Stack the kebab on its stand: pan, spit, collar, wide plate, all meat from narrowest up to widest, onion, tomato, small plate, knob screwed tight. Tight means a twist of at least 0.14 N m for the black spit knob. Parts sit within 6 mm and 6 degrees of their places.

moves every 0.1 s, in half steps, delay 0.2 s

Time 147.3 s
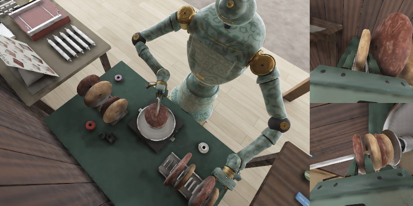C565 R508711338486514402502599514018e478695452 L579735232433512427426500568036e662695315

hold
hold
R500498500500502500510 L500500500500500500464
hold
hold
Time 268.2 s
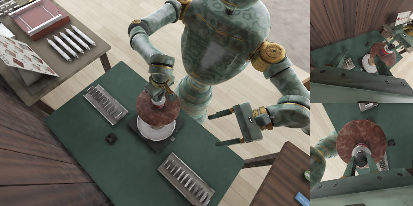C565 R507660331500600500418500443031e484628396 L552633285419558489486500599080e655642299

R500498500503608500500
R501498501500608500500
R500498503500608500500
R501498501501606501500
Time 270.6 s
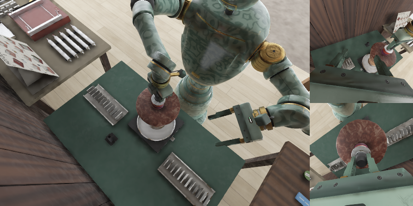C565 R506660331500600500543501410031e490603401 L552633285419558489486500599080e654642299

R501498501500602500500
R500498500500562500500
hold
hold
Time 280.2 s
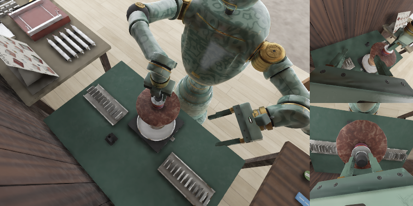C565 R506661332500600500595500469042e484614400 L552633285419558489486500599080e655642299

R501498501500516500500
R501498501500536500500
R500498500500544500500
R500498500501546501500
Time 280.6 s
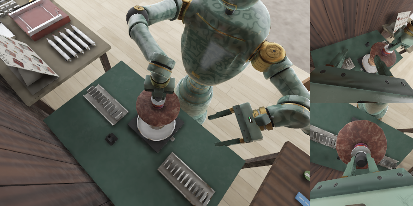C565 R506661332500600500599500485031e484616399 L552633285419558489486500599080e655642299

R501498501501546501492
R501498501500544500500
R501498501500544500500
R500498500500544500500
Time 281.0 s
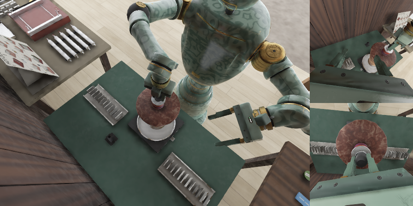C565 R507661331500600500588500453031e485612400 L552633285419558489486500599080e655642299

R500498500500544500500
R501498501500544500500
R501498501500544500500
R499498501500542500500
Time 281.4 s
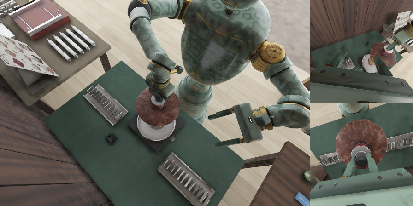C565 R506661331500600500568500427031e486609400 L552633285419558489486500599080e655642299

R499498501500532500500
R500498500500522500500
R500498500500518500500
R500498500500516500500
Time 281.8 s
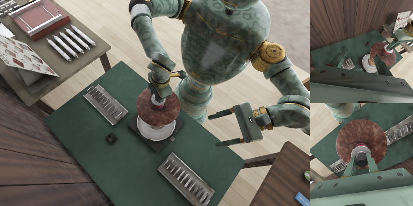C565 R507661332500600500545500411031e488606401 L552633285419558489486500599080e655642299

R500498500500516500500
R501498501500516500500
R501498501500516500500
R500498500500494500500
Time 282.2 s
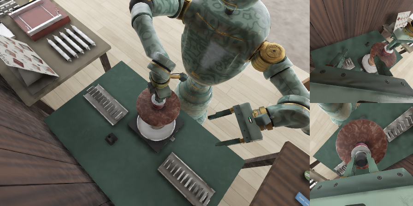C565 R506661331500600500534500406031e488605401 L552633285419558489486500599080e655642299

hold
R501498501500496500504
hold
hold
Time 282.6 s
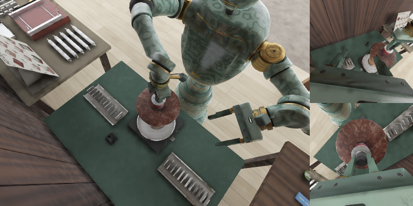C565 R506661331500600501534500406031e488605401 L551633285419558489486500599080e655642299

R500498500500512500500
R500498500500524500500
R501498501500528500500
R501498501500528500500
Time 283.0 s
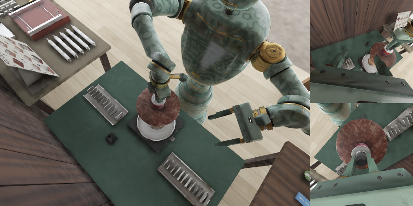C565 R506661331500600501531500405031e489604401 L551633285419558489486500599080e655642299

R501498499500518500500
hold
R503498500
hold
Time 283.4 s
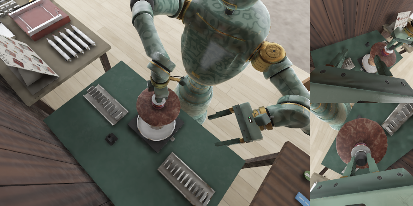C565 R506661332500600501515501401032e489603401 L551633286419558489486500599080e654642299

hold
R503498500500502500525
hold
hold
hold
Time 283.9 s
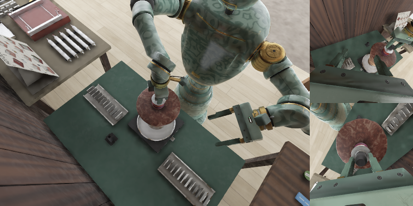C565 R506661332500600501514501401056e490603401 L552633285419558489486500599080e655642299

R499486501
R500460500
R500440506
R495432515e499482517
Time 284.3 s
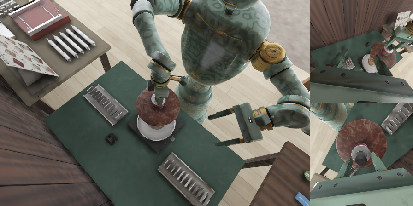C565 R506659331500600501514501401057e490602401 L551633285419558489486500599080e655642299

R481444541e475484538
R461468576
R448484601500500500500
R446492608
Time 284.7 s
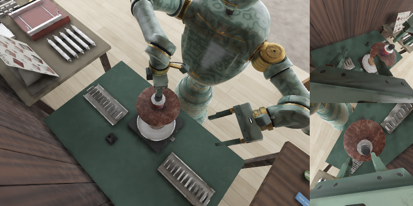C565 R504646337500600500514500401057e489598405 L552633285419558489486500599080e655642299

R454496595
R463498576
R476500548
R489500523
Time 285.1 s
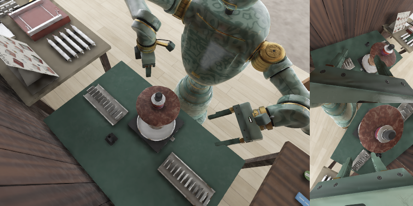C565 R493645358500600499514499401057e477595426 L552633286419558489486500599080e655642299

hold
hold
hold
hold
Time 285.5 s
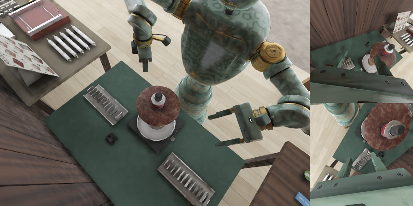C565 R491645363500600500514500401057e474595432 L552633285419558489486500599080e655642299

hold
hold
hold
hold
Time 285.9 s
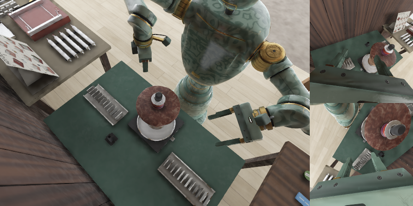C565 R491645363500600500514500401057e474595432 L552633285419558489486500599080e654642299

hold
hold
hold
hold
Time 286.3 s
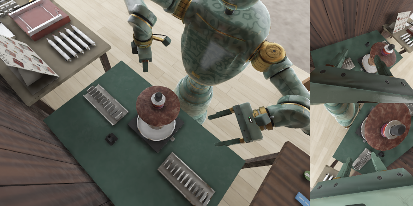C565 R491645363500600500514500401057e474595432 L552633285419558489486500599080e654642299

done
